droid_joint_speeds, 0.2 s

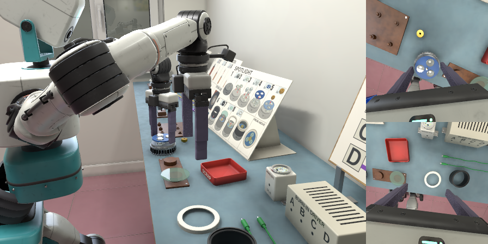R joints 147 62 -124 109 -61 100 -128, 379 -326 971, 0 0 -100, -20 -98 0, 128. L joints 109 26 -103 100 -74 83 -88, 435 82 837, -1 0 -100, 36 -93 0, 90. Torso joints 216. Base. Camera 103 -953 1243, 35 88 -31, 93 -38 -2

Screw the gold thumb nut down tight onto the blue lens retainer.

[0.00, 0.00, 0.00, 0.00, 0.00, 0.00, 0.00, 0.00, 0.10, 0.00, 0.07, -0.10, 0.12, 0.13, 0.08, 0.61, 0.000, 0.000, 0.000, 0.00]
